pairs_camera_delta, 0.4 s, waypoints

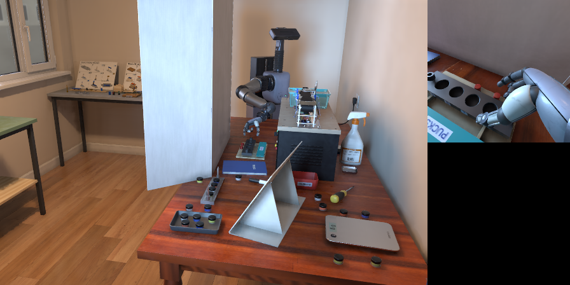R 212 -48 2052, -11 93 -36, -99 -6 15, 41, tips 13 2 105, 13 76 105, 5 37 62, -8 34 55. Base. Camera 676, 1 -95 -32

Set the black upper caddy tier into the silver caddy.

position x=-11 y=+49 z=-26 rotation rx=-0.3 ry=+2.2 rz=+1.0 grip=-1 thumb thumb_x=+0 thumb_y=+0 thumb_z=+0 index index_x=+0 index_y=+0 index_z=+0 middle middle_x=+0 middle_y=+0 middle_z=+0 ring ring_x=+0 ring_y=+1 ring_z=+0 | base forward=+0 left=+0 turn_left=+0.0
